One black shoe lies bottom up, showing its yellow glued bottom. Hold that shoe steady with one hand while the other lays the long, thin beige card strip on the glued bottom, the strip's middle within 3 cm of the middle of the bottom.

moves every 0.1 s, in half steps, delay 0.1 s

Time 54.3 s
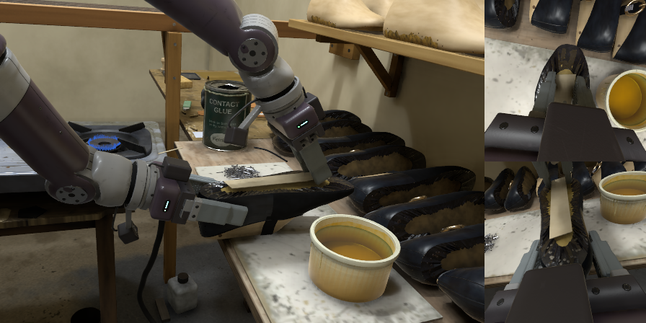C522 R503575392591528530531500405068e424507336 L535564402552584517531500405029e441489387

L497500500
hold
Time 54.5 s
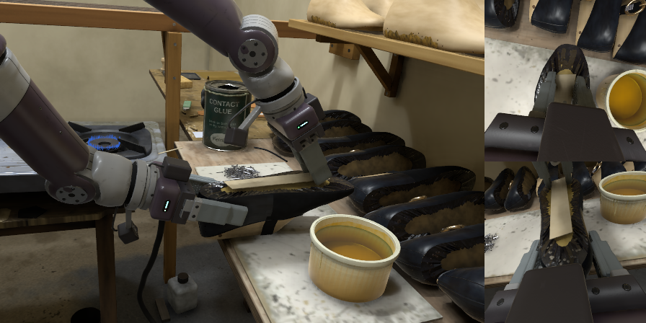C522 R503575392591528530531500405068e424507336 L535564402552584517531500405029e441489387

L500500500
hold
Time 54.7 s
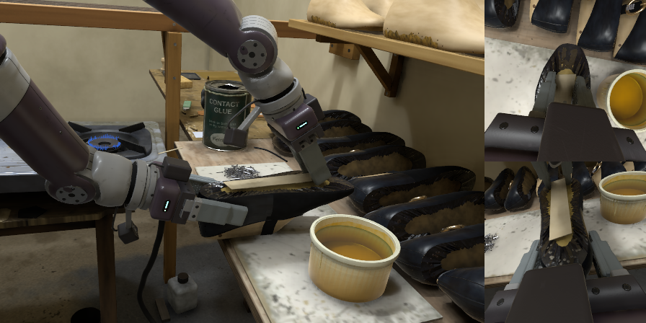C522 R503575392591528530531500405068e424507336 L535565402552584517531500405029e441489387

L498500499
hold
